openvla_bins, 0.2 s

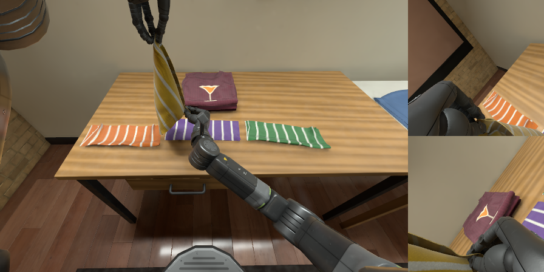R -64 -96 623, -71 -46 54, 71 -44 55, 0, tips 14 41 125, 21 50 126, 4 49 126, -12 47 122, -28 49 109. L -127 -259 430, -14 62 77, 94 34 -9, 0, tips 16 -37 126, 21 -52 126, 1 -50 127, -12 -47 122, -28 -49 109. Base. Head 0 46. Camera 1377, 0 -66 -75

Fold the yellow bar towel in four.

128 128 128 128 128 128 0 128 128 128 128 128 128 128 128 128 128 128 128 128 128 128 128 128 128 128 128 128 0 128 128 128 128 128 128 128 128 128 128 128 128 128 128 128 128 128 128 128 128
